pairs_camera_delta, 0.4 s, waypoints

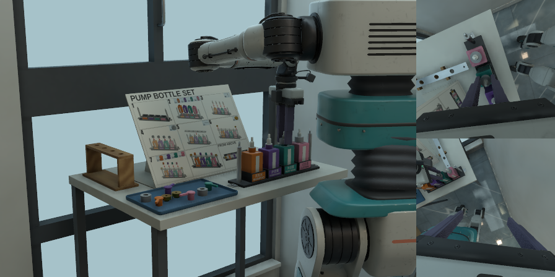R 575 -281 1541, 0 98 21, 99 -3 12, 128. L 243 3 1690, 0 98 20, 44 18 -88, 29. Base. Camera 465, 0 -98 -21

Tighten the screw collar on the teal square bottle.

L: position x=+0 y=+0 z=+0 rotation rx=+0.5 ry=+4.8 rz=+1.0 grip=-29
